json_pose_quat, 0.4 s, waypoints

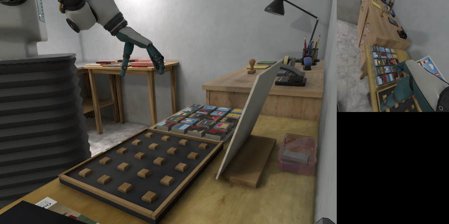R 383 -247 201, 0 0 -100, 100 0 0, 96, tips 15 -12 123, 21 106 124, 4 106 125, -13 107 122, -28 104 102. Base. Camera 269 -992 292, 24 93 -29, 96 -27 -5
{"arm": {"position": [0.383, -0.247, 0.201], "rotation": [0.002, -0.707, -0.707, 0.001], "gripper": 0.096, "thumb": [0.015, -0.012, 0.123], "index": [0.021, 0.106, 0.124], "middle": [0.004, 0.106, 0.125], "ring": [-0.013, 0.107, 0.122], "little": [-0.028, 0.104, 0.102]}, "base": [0.000, 0.000, 0.000]}

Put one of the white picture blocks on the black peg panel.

{"arm": {"position": [0.382, -0.247, 0.201], "rotation": [0.001, -0.707, -0.707, 0.000]}, "base": [0.014, 0.017, 0.193]}
